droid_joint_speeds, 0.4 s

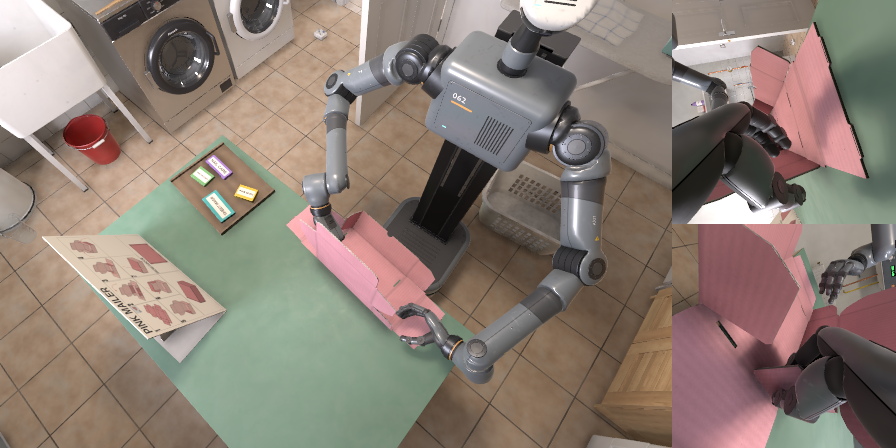R joints 5 51 -29 114 60 -46 -61, 520 -194 29, 46 -4 -89, 11 99 1, 0, tips 16 38 123, 24 52 125, 6 52 123, -13 52 120. L joints 33 43 -32 73 118 -77 -158, 580 141 58, 49 -70 -53, 82 57 1, 46, tips 17 -15 124, 26 -78 124, 6 -78 124, -15 -79 121. Torso joints 756. Base. Camera 834 98 1124, -33 -26 -91, -61 79 -1

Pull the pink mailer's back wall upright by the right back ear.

[0.00, 0.00, 0.00, -0.01, 0.00, 0.01, -0.01, 1.00, 0.003, 0.000, 0.000, 0.000, 0.000, 0.000, 0.000, 0.003, 0.003, 0.000, 0.003, 0.000, 0.00, 0.00, 0.00, 0.00, 0.00, 0.00, 0.00, 0.52, 0.000, 0.000, 0.000, 0.000, 0.000, 0.000, 0.000, 0.000, 0.000, 0.000, 0.000, 0.000, 0.000, 0.000, 0.000, 0.000]
